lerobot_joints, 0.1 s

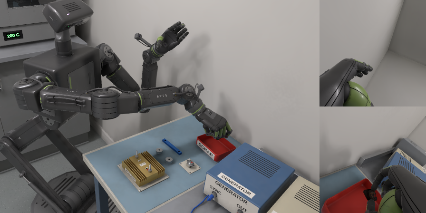R joints 98 -2 -101 53 58 -58 75, 690 68 62, 23 10 -97, 97 -7 22, 11, tips 17 29 107, 20 63 110, 6 45 63, -10 43 56, -22 42 51. L joints 35 15 2 138 32 -36 70, 419 147 392, 45 -83 33, -49 -53 -69, 96, tips 15 12 123, 21 -106 124, 4 -106 125, -13 -107 122, -28 -104 102. Torso joints 295. Base. Camera 861 -874 756, -35 78 -52, 90 44 5
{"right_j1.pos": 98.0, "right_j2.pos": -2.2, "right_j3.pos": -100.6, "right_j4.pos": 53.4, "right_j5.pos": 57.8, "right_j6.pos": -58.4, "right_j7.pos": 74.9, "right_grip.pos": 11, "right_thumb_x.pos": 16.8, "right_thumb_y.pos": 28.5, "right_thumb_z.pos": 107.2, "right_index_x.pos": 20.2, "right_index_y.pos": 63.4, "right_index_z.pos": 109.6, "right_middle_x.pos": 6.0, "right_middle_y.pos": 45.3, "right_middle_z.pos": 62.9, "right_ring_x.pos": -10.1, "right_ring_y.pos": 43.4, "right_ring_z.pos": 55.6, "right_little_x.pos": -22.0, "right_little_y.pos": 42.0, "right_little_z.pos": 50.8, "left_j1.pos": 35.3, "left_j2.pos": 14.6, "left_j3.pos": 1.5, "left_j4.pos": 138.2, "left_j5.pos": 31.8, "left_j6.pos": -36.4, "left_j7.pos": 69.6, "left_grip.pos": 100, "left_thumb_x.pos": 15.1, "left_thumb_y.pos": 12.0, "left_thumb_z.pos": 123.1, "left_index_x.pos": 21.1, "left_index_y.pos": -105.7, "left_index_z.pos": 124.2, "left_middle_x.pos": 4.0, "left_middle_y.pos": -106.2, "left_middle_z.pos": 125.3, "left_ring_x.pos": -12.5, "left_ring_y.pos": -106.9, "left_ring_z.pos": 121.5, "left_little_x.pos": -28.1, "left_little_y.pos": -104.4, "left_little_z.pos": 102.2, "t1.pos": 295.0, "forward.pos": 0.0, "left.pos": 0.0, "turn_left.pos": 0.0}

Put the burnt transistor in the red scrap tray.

{"right_j1.pos": 97.5, "right_j2.pos": -3.7, "right_j3.pos": -100.6, "right_j4.pos": 51.0, "right_j5.pos": 57.8, "right_j6.pos": -59.0, "right_j7.pos": 75.1, "right_grip.pos": 0, "right_thumb_x.pos": 17.2, "right_thumb_y.pos": 37.8, "right_thumb_z.pos": 102.1, "right_index_x.pos": 20.9, "right_index_y.pos": 48.7, "right_index_z.pos": 100.7, "right_middle_x.pos": 6.0, "right_middle_y.pos": 45.4, "right_middle_z.pos": 62.9, "right_ring_x.pos": -10.3, "right_ring_y.pos": 43.7, "right_ring_z.pos": 55.3, "right_little_x.pos": -21.6, "right_little_y.pos": 42.0, "right_little_z.pos": 50.8, "left_j1.pos": 35.3, "left_j2.pos": 14.6, "left_j3.pos": 1.4, "left_j4.pos": 138.2, "left_j5.pos": 31.8, "left_j6.pos": -36.4, "left_j7.pos": 69.6, "left_grip.pos": 100, "left_thumb_x.pos": 15.0, "left_thumb_y.pos": 12.0, "left_thumb_z.pos": 123.1, "left_index_x.pos": 21.1, "left_index_y.pos": -105.6, "left_index_z.pos": 124.2, "left_middle_x.pos": 4.0, "left_middle_y.pos": -106.2, "left_middle_z.pos": 125.3, "left_ring_x.pos": -12.6, "left_ring_y.pos": -106.9, "left_ring_z.pos": 121.5, "left_little_x.pos": -28.1, "left_little_y.pos": -104.4, "left_little_z.pos": 102.2, "t1.pos": 295.1, "forward.pos": 0.0, "left.pos": 0.0, "turn_left.pos": 0.0}
